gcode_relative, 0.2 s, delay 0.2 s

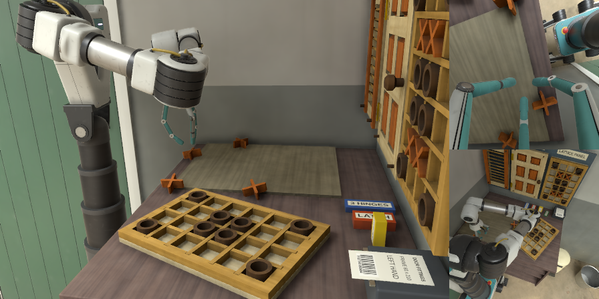R 304 25 96, 17 0 -99, -65 75 -11, 33, tips 0 -23 200, 20 12 200, -20 11 199. Base. Camera 600 -1120 458, -15 93 -32, 99 14 -4

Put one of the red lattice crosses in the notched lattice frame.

G91 G1 X-1.7 Y18.4 Z-14.9 A0.0 B-0.5 C0.2 S33.9
